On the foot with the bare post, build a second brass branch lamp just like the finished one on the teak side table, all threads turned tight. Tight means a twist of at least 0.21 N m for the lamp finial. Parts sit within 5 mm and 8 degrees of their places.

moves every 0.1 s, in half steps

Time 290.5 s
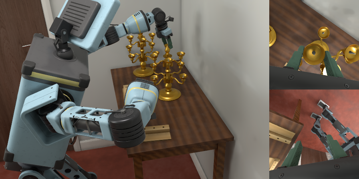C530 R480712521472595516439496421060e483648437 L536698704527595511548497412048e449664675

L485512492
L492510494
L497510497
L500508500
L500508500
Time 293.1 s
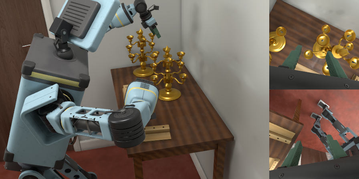C530 R480712521472595516439496421060e483648437 L517678708544589514533498406059e427663687

L398488562510524474500e350506536
L402516561510524474500
L414528550506522476500
L435528538506518482500
L460522523504510489500
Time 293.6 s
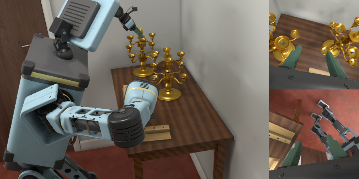C530 R480712521473595516439496421060e483648437 L495683721563577510515500401059e392663693

L482512510501504494500
hold
hold
hold
hold
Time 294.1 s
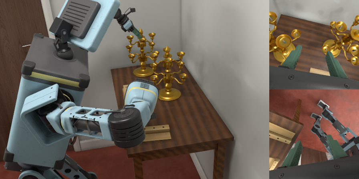C530 R480712521473595516439496421060e483648437 L494684722565576509514500401059e388663692

hold
hold
hold
hold
hold
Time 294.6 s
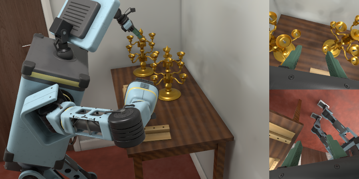C530 R480712521473595516439496421060e483648437 L494684722565576509514500401059e388663692

done
